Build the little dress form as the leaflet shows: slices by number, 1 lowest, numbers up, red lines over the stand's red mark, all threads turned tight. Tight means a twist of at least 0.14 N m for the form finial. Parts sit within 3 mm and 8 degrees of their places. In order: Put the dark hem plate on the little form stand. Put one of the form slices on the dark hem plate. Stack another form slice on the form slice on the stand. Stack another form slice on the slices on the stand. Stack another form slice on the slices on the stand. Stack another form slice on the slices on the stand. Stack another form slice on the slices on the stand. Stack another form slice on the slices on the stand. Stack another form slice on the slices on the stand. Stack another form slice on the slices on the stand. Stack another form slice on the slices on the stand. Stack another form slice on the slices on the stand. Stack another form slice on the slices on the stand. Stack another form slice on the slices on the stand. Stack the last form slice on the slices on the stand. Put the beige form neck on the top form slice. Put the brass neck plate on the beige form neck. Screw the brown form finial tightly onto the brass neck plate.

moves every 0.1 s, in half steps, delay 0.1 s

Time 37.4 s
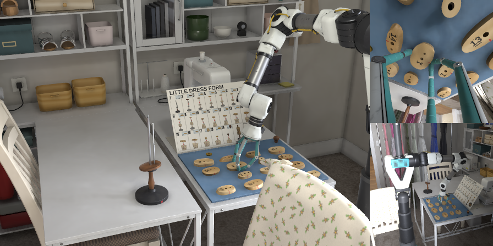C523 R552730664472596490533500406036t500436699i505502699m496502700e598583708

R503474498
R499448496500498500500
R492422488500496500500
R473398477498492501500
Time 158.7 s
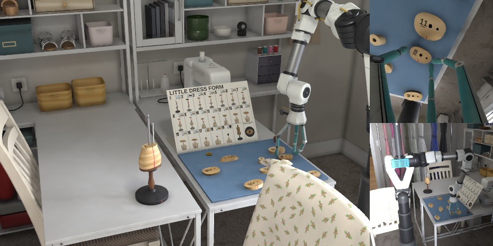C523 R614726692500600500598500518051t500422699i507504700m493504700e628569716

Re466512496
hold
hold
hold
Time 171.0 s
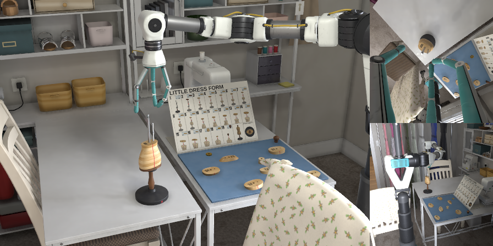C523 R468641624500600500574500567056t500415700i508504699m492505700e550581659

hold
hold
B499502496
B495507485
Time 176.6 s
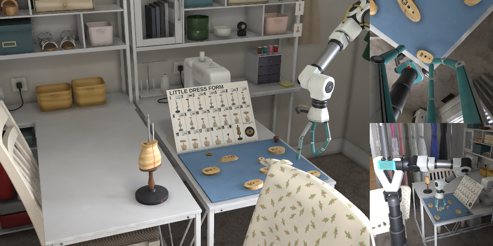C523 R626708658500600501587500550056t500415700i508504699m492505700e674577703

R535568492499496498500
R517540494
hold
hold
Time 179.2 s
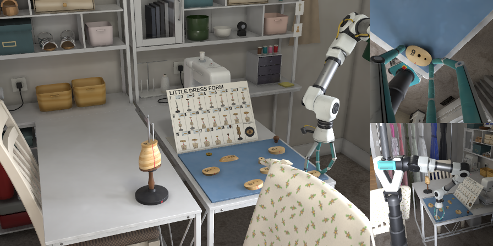C523 R634730656500600500586500552056t500415700i508504699m492505700e668589702

hold
Rt500502500i498499500m503498500
Rt500505500i496498500m505497500
Ri496498500m505497500
Rt500504500i496498500
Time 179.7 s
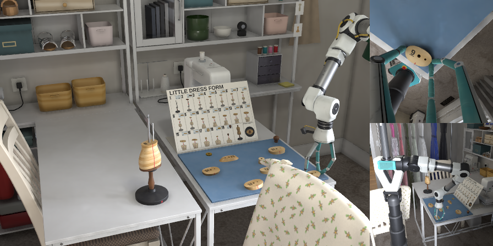C523 R634730656500600500586500552050t500419700i506503700m495503700e668589702

R502498499t500504500
Rt500502500i496498498m505498498
Rt500506501i491495496m510495496
Rt500507501i490494495m511494495
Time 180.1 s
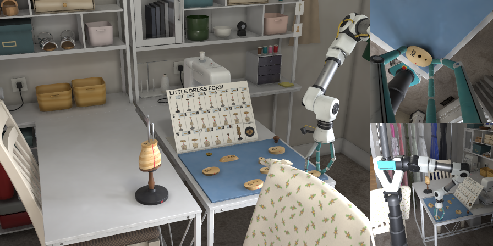C523 R634730656500600500586500552047t500421699i505503700m495502700e668589702

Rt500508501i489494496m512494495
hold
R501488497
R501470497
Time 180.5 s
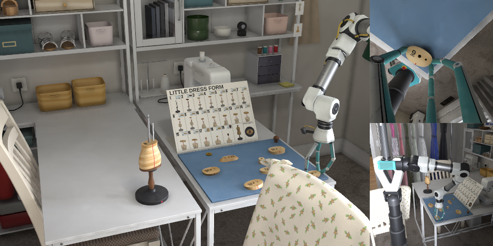C523 R634730656500600500586500552046t500422699i505502700m496502700e668589702

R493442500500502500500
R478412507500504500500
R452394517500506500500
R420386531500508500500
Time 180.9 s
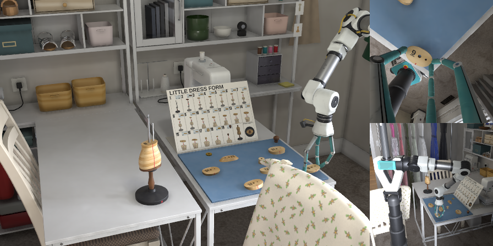C523 R632721657500600500586500551046t500422699i505502700m496502700e670585703

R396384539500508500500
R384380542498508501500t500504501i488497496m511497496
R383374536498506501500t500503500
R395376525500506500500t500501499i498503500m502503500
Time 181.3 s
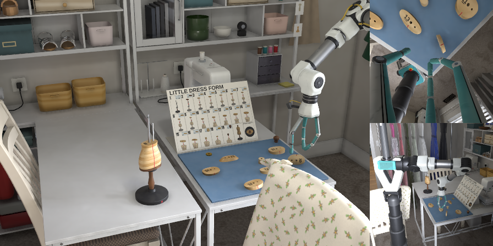C523 R615703664500600500588500547040t500430701i504498700m496498699e674577703

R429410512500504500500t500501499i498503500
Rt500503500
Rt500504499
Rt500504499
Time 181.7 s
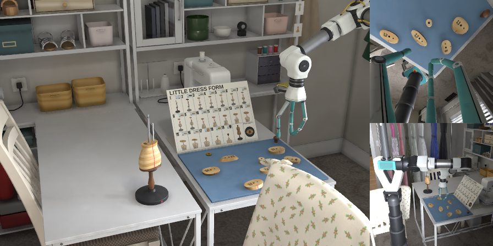C523 R604689666500600500589500545039t500433700i505501700m495501700e673575703

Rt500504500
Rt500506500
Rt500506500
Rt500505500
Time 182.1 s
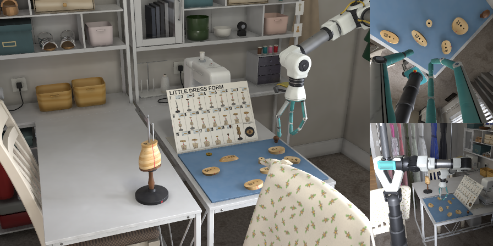C523 R604689666500600500589500545034t500440699i505501700m495501700e673575703

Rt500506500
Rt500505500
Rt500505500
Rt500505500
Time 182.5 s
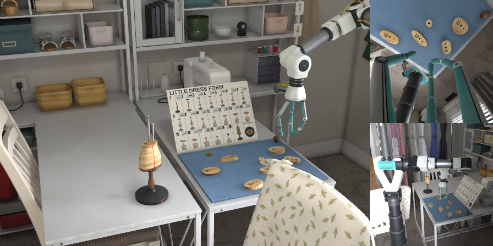C523 R604689666500600500589500545030t500447699i505501700m495501700e673575703

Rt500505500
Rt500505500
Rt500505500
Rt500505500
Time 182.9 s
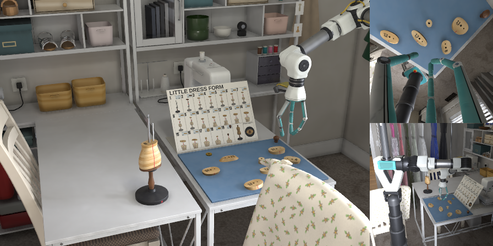C523 R604689666500600500589500545025t500453699i505501700m495501700e673575703

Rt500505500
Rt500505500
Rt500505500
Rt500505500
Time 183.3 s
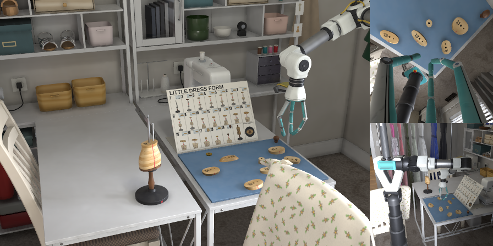C523 R604689666500600500589500545021t500460699i505501700m495501700e673575703

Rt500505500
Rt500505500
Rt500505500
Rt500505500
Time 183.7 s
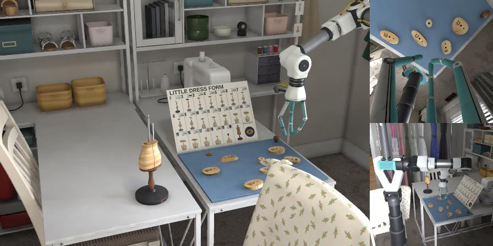C523 R604689666500600500589500545017t500466699i505501700m495501700e673575703

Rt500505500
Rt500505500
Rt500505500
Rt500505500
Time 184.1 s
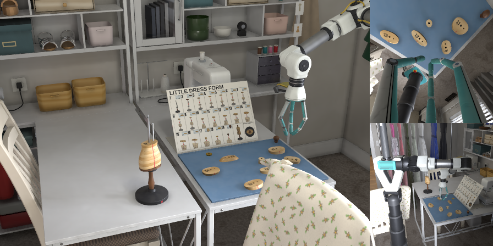C523 R604689666500600500589500545011t500474699i505501700m495501700e673575703

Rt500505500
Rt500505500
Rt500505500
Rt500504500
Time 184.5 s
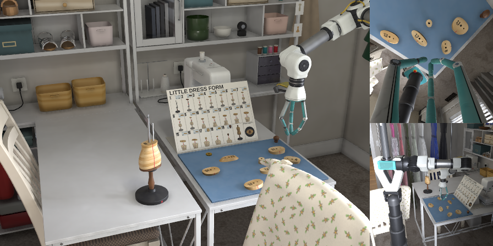C523 R604689666500600500589500545007t500481699i505501700m495501700e673575703

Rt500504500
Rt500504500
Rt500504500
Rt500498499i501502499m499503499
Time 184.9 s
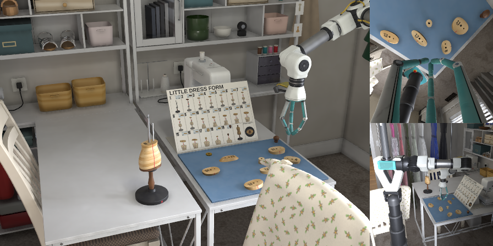C523 R604689666500600500589500545003t500487699i505501700m495501700e673575703

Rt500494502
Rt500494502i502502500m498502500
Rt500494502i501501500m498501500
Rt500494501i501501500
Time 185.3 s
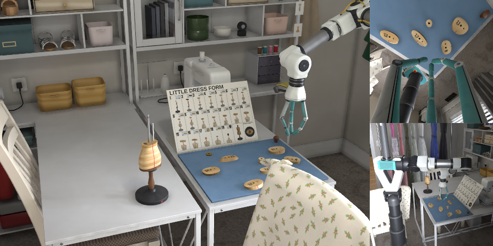C523 R604689666500600500589500545009t500481701i506503700m494504700e673575703

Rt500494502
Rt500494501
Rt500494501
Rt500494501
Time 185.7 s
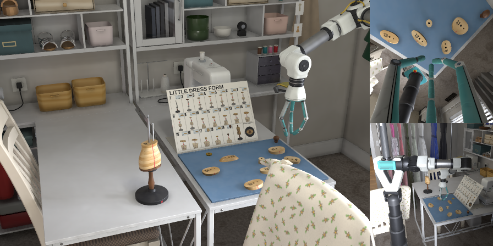C523 R604689666500600500589500545017t500473703i507504700m492504700e673575703

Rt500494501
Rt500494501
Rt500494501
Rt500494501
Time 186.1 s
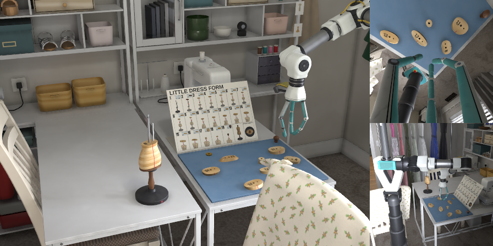C523 R604689666500600500589500545023t500464704i507504700m492504700e673575703

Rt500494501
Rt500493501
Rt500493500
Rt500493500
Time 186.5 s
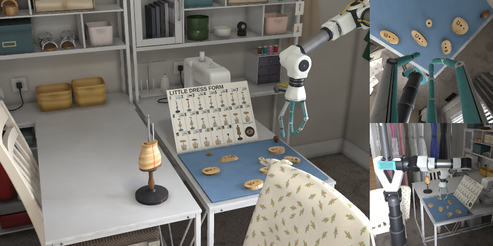C523 R604689666500600500589500545028t500456705i507504700m492504700e673575703

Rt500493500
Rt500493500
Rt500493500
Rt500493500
